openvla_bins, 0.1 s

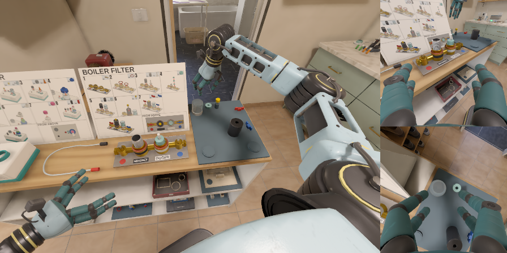R 65 -174 652, -14 46 88, 82 -44 36, 54, tips 19 -35 131, 19 35 131, -19 35 131, -19 -36 131. L -279 183 434, 50 -41 77, 85 40 -34, 112, tips 19 66 131, 19 -66 131, -19 -66 131, -19 66 131. Base. Head -27 49. Camera 546, 0 -66 -75

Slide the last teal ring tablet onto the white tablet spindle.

132 128 144 125 126 125 125 128 128 128 128 128 128 128 128 128 128 128 128 128 128 128 128 128 128 255 128 128 128 128 128 128 128 128 128 128 128 128 128 128 128 128 128
